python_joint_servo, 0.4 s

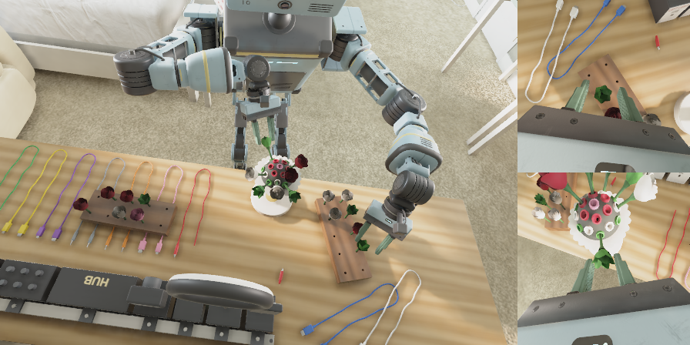R joints 138 29 -88 131 -106 84 82, 443 -44 215, 53 18 -83, 37 -93 3, 36. L joints 116 30 -76 54 86 -67 -17, 757 245 134, 42 -28 -87, -62 -79 -5, 51. Torso joints 351. Base. Camera 961 -135 880, -51 8 -86, 5 100 7
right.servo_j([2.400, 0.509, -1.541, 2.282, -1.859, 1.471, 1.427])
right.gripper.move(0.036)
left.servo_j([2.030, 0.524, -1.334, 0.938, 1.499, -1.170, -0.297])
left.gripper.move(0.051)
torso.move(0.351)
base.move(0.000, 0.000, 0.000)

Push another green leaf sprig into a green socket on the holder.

right.servo_j([2.387, 0.503, -1.550, 2.260, -1.874, 1.462, 1.412])
right.gripper.move(0.031)
left.servo_j([2.029, 0.518, -1.334, 0.925, 1.502, -1.169, -0.305])
